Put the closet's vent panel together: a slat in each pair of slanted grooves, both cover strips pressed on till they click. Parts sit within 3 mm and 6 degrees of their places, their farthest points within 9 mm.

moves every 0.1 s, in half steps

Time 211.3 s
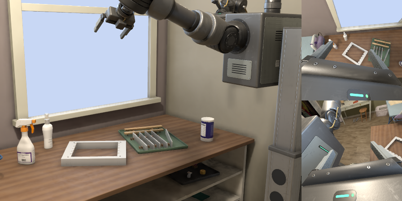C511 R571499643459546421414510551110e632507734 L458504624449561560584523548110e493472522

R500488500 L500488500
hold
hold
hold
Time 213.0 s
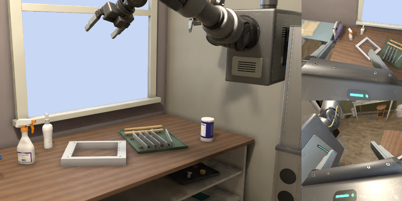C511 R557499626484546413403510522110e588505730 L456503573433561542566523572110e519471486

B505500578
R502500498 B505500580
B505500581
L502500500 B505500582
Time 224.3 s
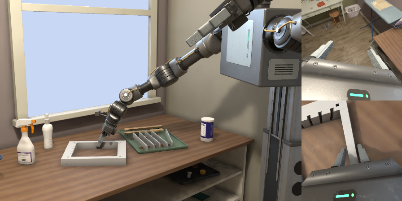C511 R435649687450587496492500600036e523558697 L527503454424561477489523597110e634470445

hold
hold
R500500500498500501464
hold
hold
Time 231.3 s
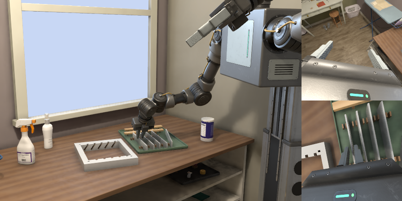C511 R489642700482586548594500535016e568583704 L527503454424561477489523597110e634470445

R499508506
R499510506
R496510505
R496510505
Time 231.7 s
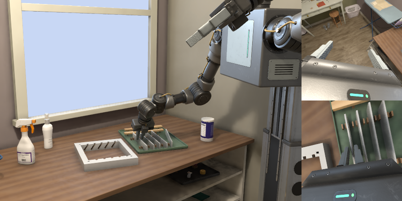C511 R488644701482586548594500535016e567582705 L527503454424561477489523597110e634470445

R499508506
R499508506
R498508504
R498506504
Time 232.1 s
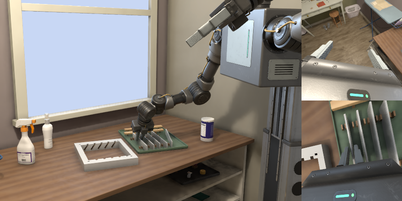C511 R488646702482586548594500535016e567582705 L527503454424561477489523597110e634470445

R500504503
hold
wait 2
R500500500500500500484
hold
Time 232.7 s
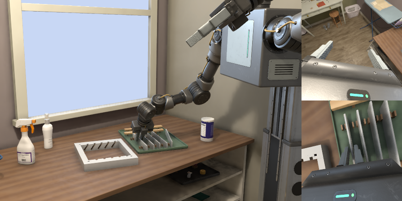C511 R488647702482586548594500535016e566581706 L527503454424561477489523597110e634470445

hold
hold
hold
hold
R500496500
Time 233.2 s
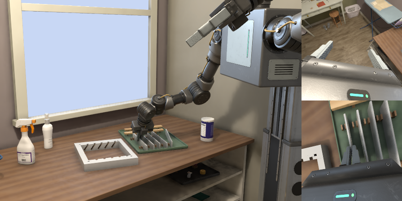C511 R488647702482586548594500535005e566581706 L527503454424561477489523597110e634470445

R500490500
R502476499
R502456499
R495438494501500502500
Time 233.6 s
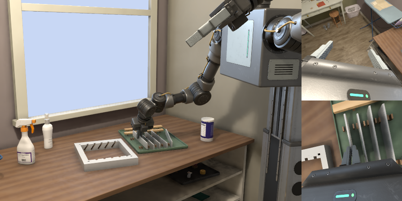C511 R488641702482586548594500535005e568582705 L527503454424561477489523597110e634470445

R486426488498500504500
R466438470495500511500
R440462447493500517500
R420482430489500523500
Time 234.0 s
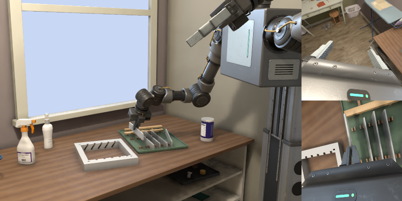C511 R481629695475585546593508535005e565584701 L528503454424561477489523597110e634470445

R416492425486498525500
R418496424486498528500
R418496424486498528500
R419498425486498525500e442478485
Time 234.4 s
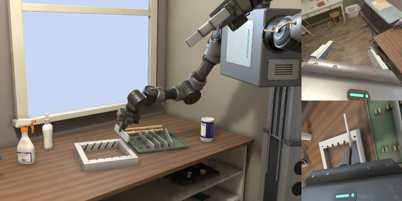C511 R463628679459583537589529534005e552579699 L527503454424561477489523597110e634470445

R418502424486498525500e442478475
R417506422487498527500e442478471
R418506424487498527500
R428516434488498524500
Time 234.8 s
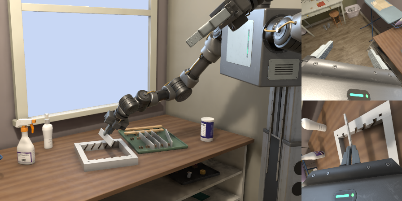C511 R445629663444577529582548531005e539575692 L527503454424561477489523597110e634470445

R444530449490498520500
R467536467492498513500
R484534485
R498526497
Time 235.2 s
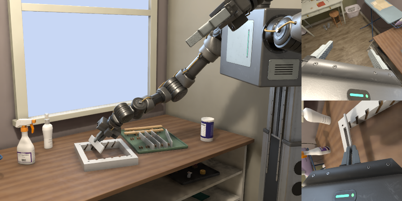C511 R437635656436573525577557529005e534574685 L527503454424561477489523597110e634470445

R502514499
hold
hold
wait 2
R498502501
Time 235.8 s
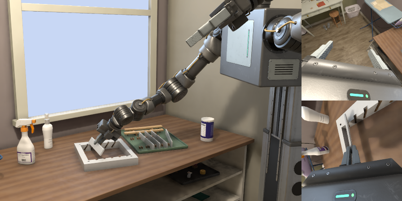C511 R437637655436573525577557529005e534574684 L527503454424561477489523597110e634470445

R497504500
R494506499
R494508499
R494508499
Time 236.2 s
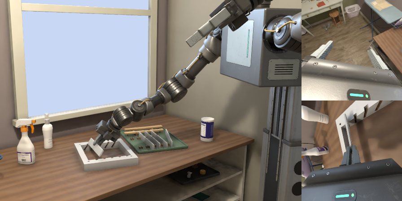C511 R436639655436573525577557529005e533574682 L527503454424561477489523597110e634470445

R494508499
R494508499
R496508501
R494508499
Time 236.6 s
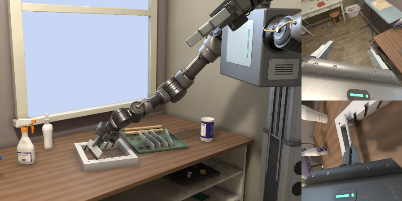C511 R435640655436573525577557529005e532574680 L527503454424561477489523597110e634470445

R494508499
R493508497
R494508499
R494508499501502502500
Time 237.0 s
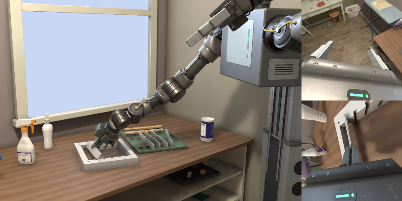C511 R434642655436573525577557529005e531573678 L527503454424561477489523597110e634470445

R494508499
R493508497503502500500
R494508499503502500500
R494508499503502500500
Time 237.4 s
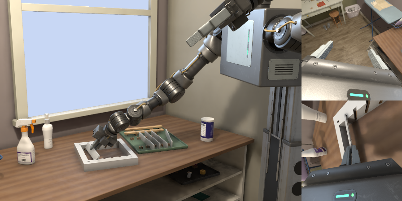C511 R432644654436572527577557529005e529573674 L527503454424561477489523597110e634470445

R496508498503502500500
R493510497503502500500
R493510497501502502500
R496508498501502502500
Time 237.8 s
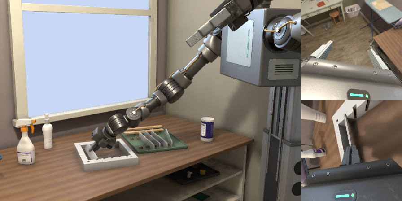C511 R431646654436571529577557529005e528572670 L527503454424561477489523597110e634470445

R496508498503502500500
R496506498
R496504498
R499504498501500502500
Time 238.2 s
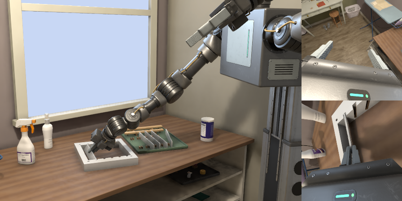C511 R430647654436571531577557529005e527572667 L527503454424561477489523597110e634470445

hold
hold
hold
R500500500500500500510
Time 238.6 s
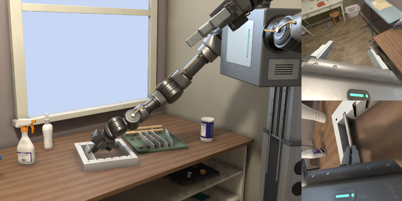C511 R430648653436570531576557529005e527572666 L527503454424561477489523597110e634470445

R500500500500500500506
hold
hold
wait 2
R501498502
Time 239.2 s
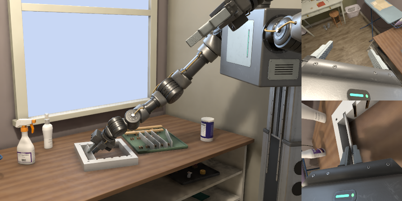C511 R430648653436570531576557529011e527572666 L527503454424561477489523597110e634470445

R505492504
R511480505
R520466508
R529454513500500497505
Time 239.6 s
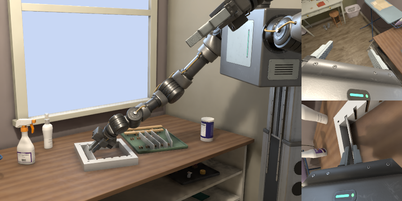C511 R432643654436570531576558529011e529573673 L527503454424561477489523597110e634470445

R538446522503500493500
R552448534503500488500
R573464546506500481500
R587480556508500477500
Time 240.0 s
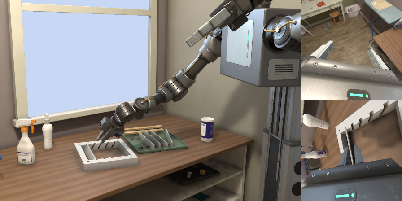C511 R444633661442574533581550531016e536574688 L527503454424561477489523597110e634470445

R591486558510500476500
R592488559510500476500
R595490560508502477500
R594494558508502477500
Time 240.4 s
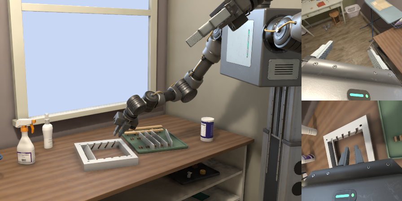C511 R463630673455581538588534533016e550578699 L527503454424561477489523597110e634470445

R595494560510500476500
R595496560510500476500
R594498558510500476500
R593502561510500476500
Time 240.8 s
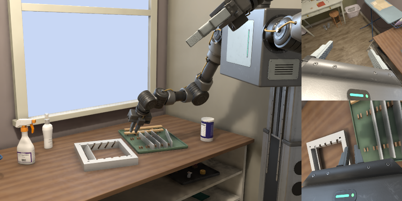C511 R483629685469585543592516535016e566583703 L527503454424561477489523597110e634470445

R592508562510500476500e569508517
R574522558508502480500e555502517
R541542554505502486500
R514550544503500493500
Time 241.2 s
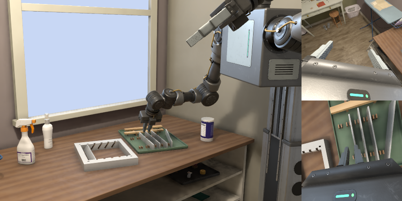C511 R498634697481586547594502535016e578583706 L528503454424561477489523597110e634470445

R499544530
R495530516
R496516508
R498506504
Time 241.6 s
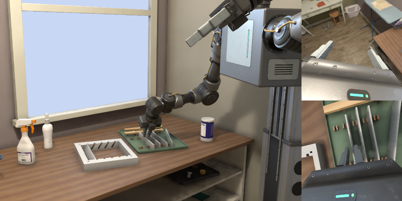C511 R498641702482586548594500535016e578583708 L527503454424561477489523597110e634470445

hold
hold
hold
R501502502
R500506503
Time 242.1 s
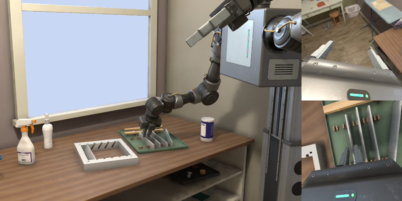C511 R498641703482586547593500535016e578583708 L527503454424561477489523597110e634470445

R499508506500500497500
R499510506
R498510504500500500500
R499510506
